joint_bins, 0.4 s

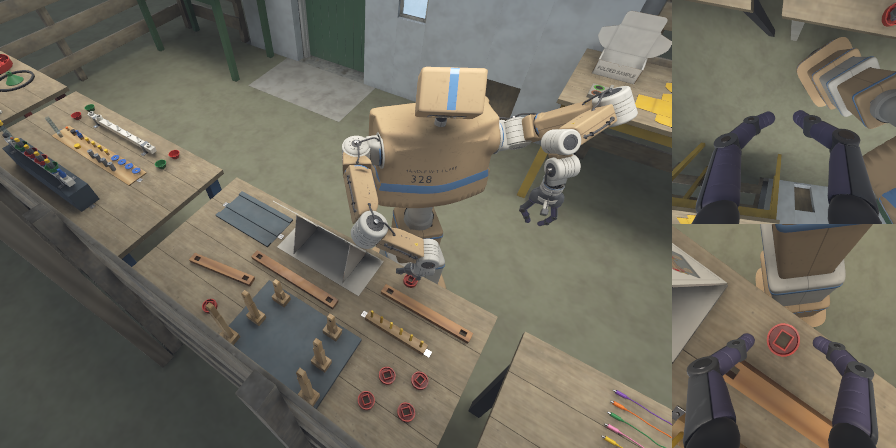R joints 83 7 -110 83 -70 20 85, 278 -103 926, -41 7 -91, 16 99 0, 69, tips 0 -43 146, 0 43 147. L joints 144 35 -117 126 -73 37 -127, 308 263 1203, 2 4 -100, -53 -85 -5, 20, tips 0 19 146, 0 -18 147. Torso joints 620. Base. Camera 984 -451 2200, -61 6 -79, 14 99 -4

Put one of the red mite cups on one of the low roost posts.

121 122 115 114 140 128 122 140 128 128 128 128 128 128 128 128 128 128 128 128 128 42 128 128 128 128 128 128 128 128 128 128
